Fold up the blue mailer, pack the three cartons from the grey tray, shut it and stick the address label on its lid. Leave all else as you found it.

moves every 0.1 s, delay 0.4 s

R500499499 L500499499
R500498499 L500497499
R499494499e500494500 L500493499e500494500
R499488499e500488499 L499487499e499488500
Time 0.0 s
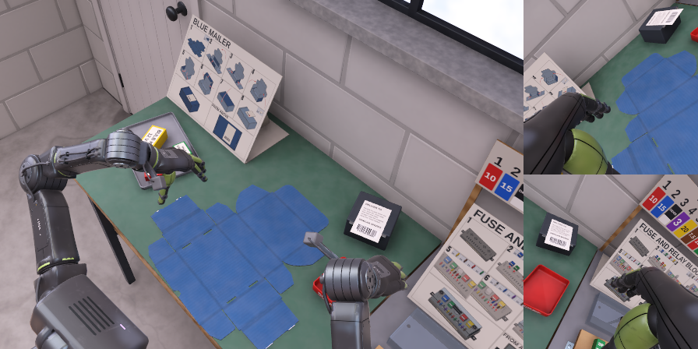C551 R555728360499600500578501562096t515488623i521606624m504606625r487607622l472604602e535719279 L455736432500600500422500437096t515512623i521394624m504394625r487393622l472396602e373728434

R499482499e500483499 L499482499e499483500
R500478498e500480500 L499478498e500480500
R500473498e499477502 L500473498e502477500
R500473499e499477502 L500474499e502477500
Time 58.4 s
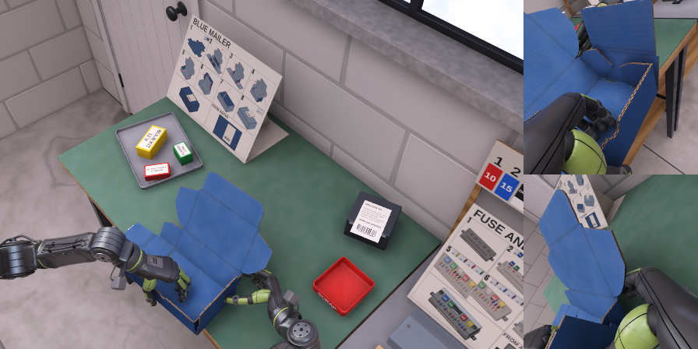C551 R488775388406518530534526590096t516491623i521604625m504604625r488604622l472603603e471756299 L444789384503597474403497478053t516490624i521422625m504422624r488429620l472424609e349771401

R492502496493502502500
Rt501501501i500498501m500499501
hold
Rm499498501
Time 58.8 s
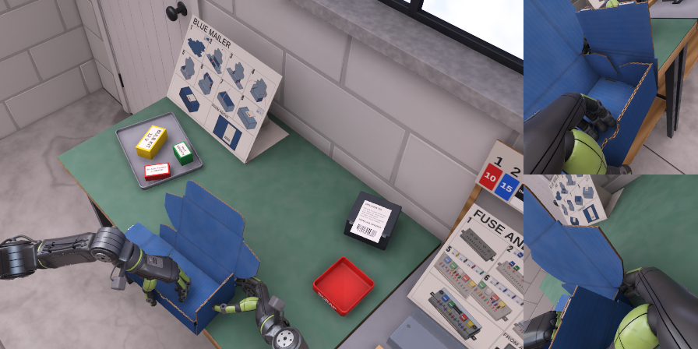C551 R481775382408523531537531588096t515493623i521605624m504604625r488604622l472603603e468762289 L444789384503597474403497478053t516490624i521422625m504422624r488429620l472424609e349771401

Ri500497501r499499500
Rt500500499i500497500
Rm499498500r499499500
hold
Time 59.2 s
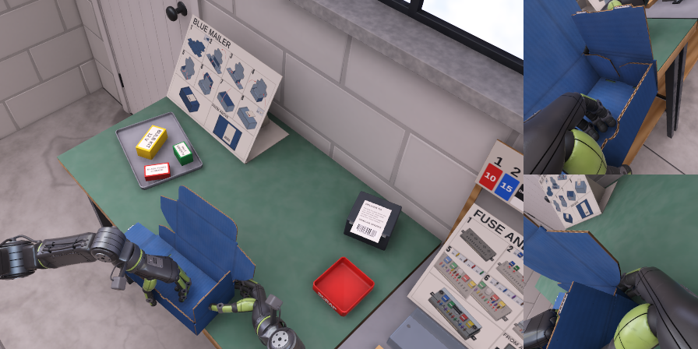C551 R480775381408523531538535586095t516495624i521604625m504605625r488605621l472603603e468763287 L444789384503597474403497478053t516490624i521422625m504422624r488429620l472424609e349771401

Rt499500500i500498500m500498500r500498501
Ri500495502
Ri500493502
Ri500492502
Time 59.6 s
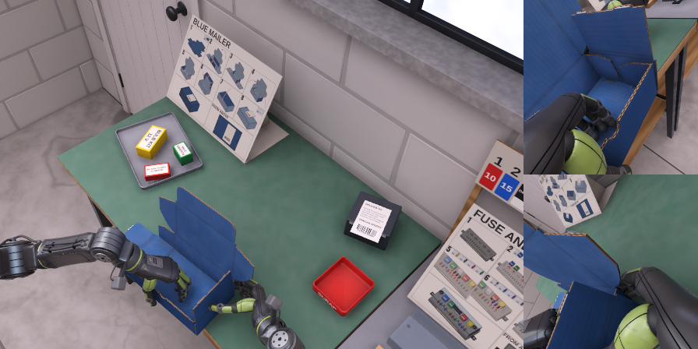C551 R480775381408523531537535586094t516495624i521602625m504604625r487605621l472603603e468763287 L444789384503597474403497478053t516490624i521422625m504422624r488429620l472424609e349771401

Rr500499500
Ri499494501m500501500
Rm500501500
Ri499494501
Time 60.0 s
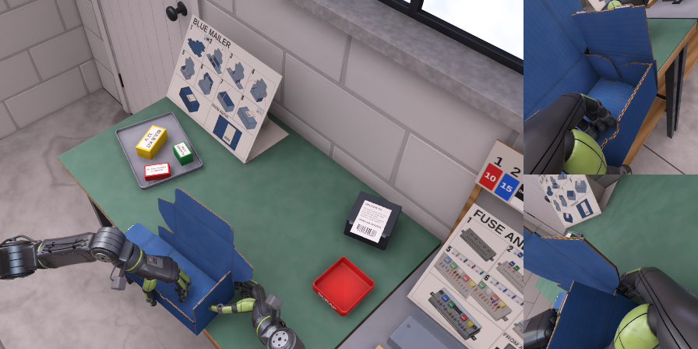C551 R480776381408523531537535586093t515494624i521600626m504604625r487604622l472603603e468763287 L444789384503597474403497478053t516490624i521422625m504422624r488429620l472424609e349771401

Ri499493502r500501500
hold
hold
hold
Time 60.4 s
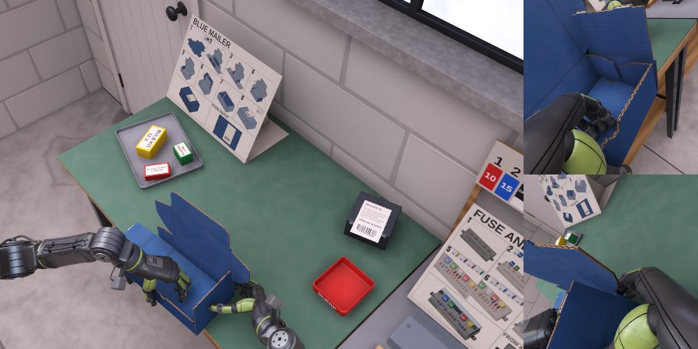C551 R480776381408523531537535586091t515494624i521597626m504603625r487603622l472603603e468763287 L444789384503597474403497478053t516490624i521422625m504422624r488429620l472424609e349771401

Rt501500500i500497500
Ri500499500
hold
Ri501500500
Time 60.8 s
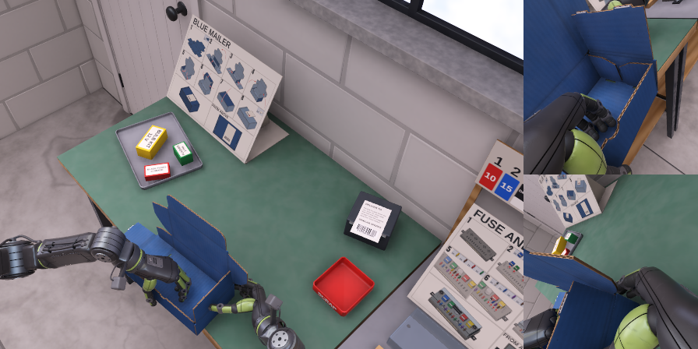C551 R480776381408523531537535586089t515495624i520594627m504604625r487604622l472603603e468763287 L444789384503597474403497478053t516490624i521422625m504422624r488429620l472424609e349771401

hold
Ri500501500
hold
hold
hold
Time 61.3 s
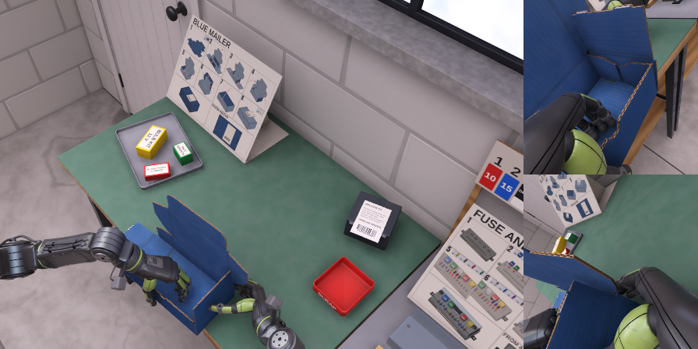C551 R480776381408523531537535586090t516495624i521595627m504604625r487604622l472603603e468763287 L444789384503597474403497478053t516490624i521422625m504422624r488429620l472424609e349771401

Ri500499500
hold
Ri500500499
hold
